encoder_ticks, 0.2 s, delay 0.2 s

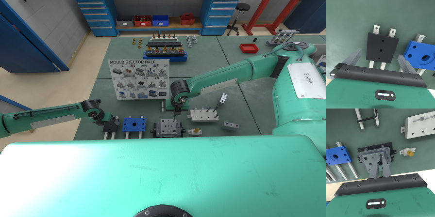R joints 86 30 -110 126 -106 75 -80, 391 -77 193, 0 0 -100, -1 -100 0, 12. L joints 57 70 -98 118 60 -62 56, 396 359 60, 0 -1 -100, 0 -100 1, 110. Torso joints 829. Base. Head -2 61. Camera 121 0 751, 48 -1 -88, -3 -100 0
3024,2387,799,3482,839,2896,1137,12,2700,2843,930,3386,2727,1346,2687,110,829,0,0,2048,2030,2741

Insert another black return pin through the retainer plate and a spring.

3014,2387,794,3492,824,2892,1150,0,2701,2843,930,3386,2727,1346,2687,110,829,0,0,2048,2030,2741
